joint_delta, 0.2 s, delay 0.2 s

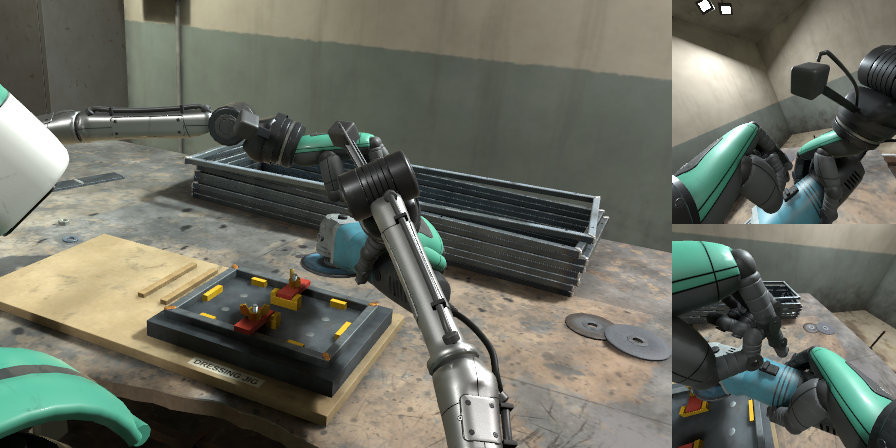R joints 98 49 -53 108 59 -83 83, 652 -140 160, 19 47 -86, 92 -38 -1, 41, tips 17 18 124, 20 77 126, 4 70 125, -12 66 121, -27 87 110. L joints 130 25 -93 83 109 -22 14, 660 -129 244, 16 -62 -77, -60 55 -57, 0, tips 21 -44 80, 17 -48 125, 6 -44 74, -10 -40 66, -23 -38 60. Torso joints 75. Base. Camera 6 -509 500, 77 53 -35, 59 -80 7

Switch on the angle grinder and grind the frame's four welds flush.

R498507508509506505505485t503547481i501472492m501486495r500497499l500498500 L504505497508496503507500t500500500i500500500m500500500r500500500l500500500 B500500500
